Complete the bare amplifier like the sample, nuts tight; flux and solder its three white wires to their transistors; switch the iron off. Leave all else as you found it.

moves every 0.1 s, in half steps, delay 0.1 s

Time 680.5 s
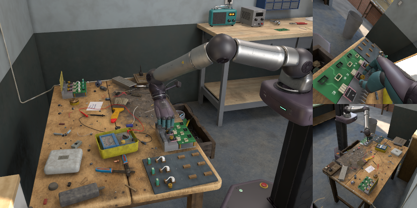C528 R509665506500600500536500407006t515532624i515561626m506544573r490541566l479540559e555568486

Rt500501499i500498499
Rt501506498i501494498m500500499r500500499
Rt501510497i502490496m500500497r500500497l500500497
Rt501512497i502489496
Rm500500497r500500497
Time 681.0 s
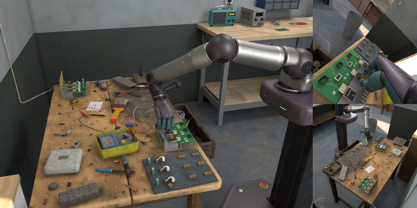C528 R509665506500600500536500407003t515533624i516559625m507544573r490541565l479540558e555568486

Rm500500497r500500497l501501498
Rm500500497l501501498
Rm500500497r500500497l500501498
hold
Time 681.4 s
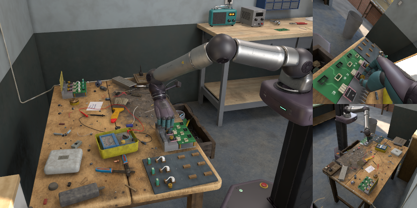C528 R509665506500600500536500407003t515533624i516558625m507544568r491540561l479541555e555568486

Rm500500497r499500497l500500498
hold
Rm500500497r500501498l500501498
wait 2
Rm500501498r499501499l500500499
